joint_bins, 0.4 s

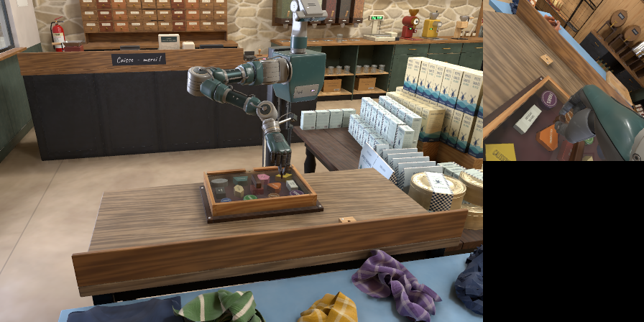R joints 99 87 -115 121 47 -49 57, 481 -343 108, 6 -2 -100, 99 -9 6, 4, tips 15 34 124, 16 60 125, 7 45 62, -10 43 56, -22 42 51. Torso joints 741. Base. Camera 1545 -1050 699, -82 41 -40, 45 89 1

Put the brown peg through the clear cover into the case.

126 196 130 162 135 135 86 0 128 128 128 128 128 128 128 128 128 128 128 128 128 128 128 129 128 128 128
